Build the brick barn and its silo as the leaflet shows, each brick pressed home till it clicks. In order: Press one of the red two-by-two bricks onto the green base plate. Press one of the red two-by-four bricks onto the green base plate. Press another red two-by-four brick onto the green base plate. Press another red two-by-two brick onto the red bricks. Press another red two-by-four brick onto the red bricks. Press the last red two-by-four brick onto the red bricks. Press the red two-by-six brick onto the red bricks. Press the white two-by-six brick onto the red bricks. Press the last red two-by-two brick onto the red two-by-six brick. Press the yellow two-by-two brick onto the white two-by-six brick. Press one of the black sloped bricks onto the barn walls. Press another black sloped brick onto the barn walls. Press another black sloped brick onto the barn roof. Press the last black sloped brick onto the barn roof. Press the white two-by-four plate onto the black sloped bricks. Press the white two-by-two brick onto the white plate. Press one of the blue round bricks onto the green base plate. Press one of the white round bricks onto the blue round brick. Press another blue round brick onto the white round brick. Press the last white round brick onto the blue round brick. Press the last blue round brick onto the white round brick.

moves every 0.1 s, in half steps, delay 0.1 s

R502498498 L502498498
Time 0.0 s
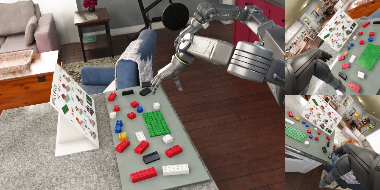C529 R547644616500600500401500511081t513490603i518589604m503590605r489590602l476588586e636620645 L513640506500600500599500489081t513510603i518411604m503410605r489410602l476412586e564585433

B502497502
B507489508
L502500500 B514479517
B522468526
B529459533
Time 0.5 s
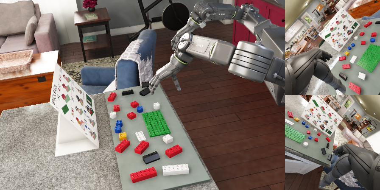C529 R539644618500600500400499507081t513490603i518589604m503590605r489590602l476588586e625620653 L510640507500600500600500493081t513510603i518411604m503410605r489410602l476412586e563585438

B534453538
B536449541
B538447543
B538446543
B536449541
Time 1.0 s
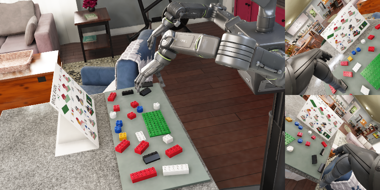C529 R507644630500600499400500492081t513490603i518589604m503590605r489590602l476588586e588620676 L495640516500600500600500508081t513510603i518411604m503410605r489410602l476412586e559585454

R504498496 B533453538
B528460533
B522469525
L507498493 B515479517
B507489509
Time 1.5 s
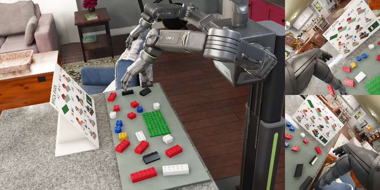C529 R483645635500600499402500481081t513490603i518589604m503590605r489590602l476588586e560620689 L483640521500600500598500519081t513510603i518411604m503410605r489410602l476412586e555585465

hold
hold
hold
hold
hold
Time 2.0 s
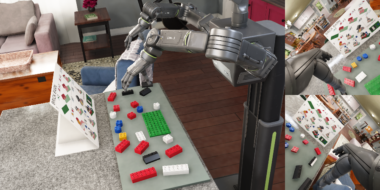C529 R483644635500600500402500481081t513490603i518589604m503590605r489590602l476588586e559620690 L484640520500600500598500519081t513510603i518411604m503410605r489410602l476412586e554585466

hold
hold
hold
hold
hold
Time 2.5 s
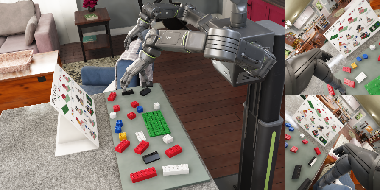C529 R483644635500600500402500481081t513490603i518589604m503590605r489590602l476588586e559620690 L483640520500600500598500519081t513510603i518411604m503410605r489410602l476412586e554585466

hold
hold
hold
Li501500500r500511501l500503502
Lm501500500r500539494l501520506
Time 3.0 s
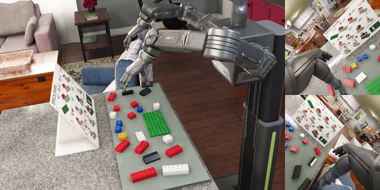C529 R482644635500600500402500481081t513490603i518589604m503590605r489590602l476588586e559620690 L483640520500600500598500519081t513510603i518411604m503410605r489413603l476413586e554585466

Li502500500m502500500r501551474l505547495
Lr502540458l506551470
Lr502518462l504531461
Lr500503479l501507471
Lr500500493l500500490
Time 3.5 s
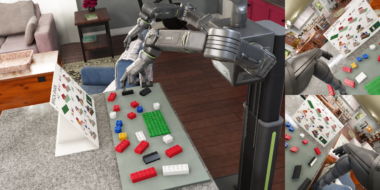C529 R482644635500600500402500481081t513490603i518589604m503590605r489590602l476588586e559620690 L483640520500600500598500519081t513511603i520411604m505410605r491466558l482468554e554585466

Lr500500498
Ll501500498
Ri501500500r500489501l500497502 Ll500499498
Rm501500500r500467495l501480506 Lr500500499l500499498
Ri502500500m502500500r501449473l505453495
Rr502458459l506450470
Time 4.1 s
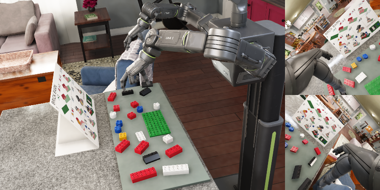C529 R482644635500600500402500481081t513490603i519589604m504590605r490554595l478563591e559620690 L483640520500600500598500519081t513511603i520411604m505410605r491466555l482467550e554585466

Rr502480461l504469461
Rr501495482l501493471
Rr500500496l500500488
Rr500500497l500501497
R503498496498500500500l500500498
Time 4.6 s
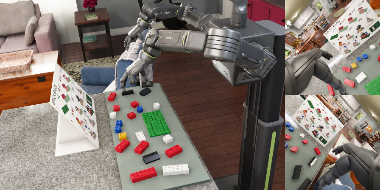C529 R482644635500600500402500481081t513489603i520589604m505590605r491533559l482532551e559620690 L483640520500600500598500519081t513511603i520411604m505410605r491466555l482467550e554585466

R504498486492502499500r500501497
R504498472480508495500r500500499
R503498452465514489500
R504496432448520481500
R504492412433528472500
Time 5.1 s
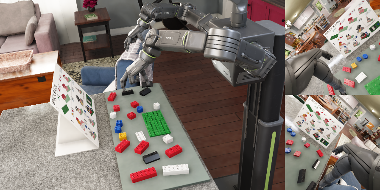C529 R483644630503599488401501485081t513489603i520589604m505590605r492534556l482533550e558619689 L483640520500600500598500519081t513511603i520411604m505410605r491466555l482467550e554585466

R503484395416538464500
R501474381404548452500
R496460372390558438500
R488448371380568420500
R473436375372580403500
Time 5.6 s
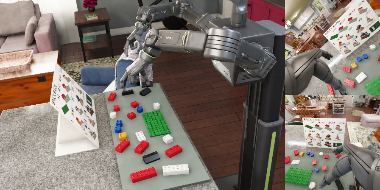C529 R483638605518565426406533507081t513489603i520589604m505590605r492533556l482533550e552613687 L483640520500600500598500519081t513511603i520411604m505410605r491466555l482467550e554585466

R456430385365588386500e450462469
R433432402361596367500
R412442423359602353500
R390458446357606340500
R377484469354610332500
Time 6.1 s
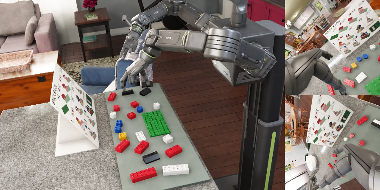C529 R471624586484485403460591492081t513489603i520589604m505590605r492533556l482533550e544607682 L483640520500600500598500519081t513511603i520411604m505410605r491466555l482467550e554585466

R370516488351612325500
R374550504351614325500
R387582514351614327500e429504442
R406608519352618334500
R431626517355622342500
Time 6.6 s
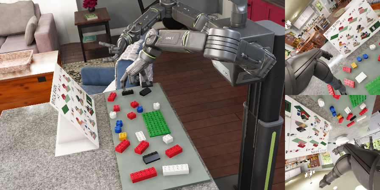C529 R442632588402498482516535408081t513489603i520589604m505590605r492533556l482533550e529605670 L483640520500600500598500519081t513511603i520411604m505410605r491466555l482467550e554585466

R458638510361624353500e435522434
R486644502374626365500e439528435
R509642495388624379500e444528436
R530634488404620392500e450530438
R545622482421612404500
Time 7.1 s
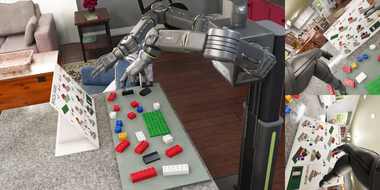C529 R438662590444581517438473427081t513489603i520589604m505590605r492533556l482533550e518610659 L483640520500600500598500519081t513511603i520411604m505410605r491466555l482467550e554585466

R553606481437600418500
R553588481451584432500
R549568483465568447500
R540548486475550460500
R528530490486532474500
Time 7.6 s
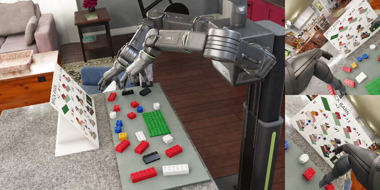C529 R449680586494600503402494480081t513489603i520589604m505590605r492533556l482533550e513616652 L483640520500600500598500519081t513511603i520411604m505410605r491466555l482467550e554585466

R517514494
R508506497497508493500
hold
hold
hold
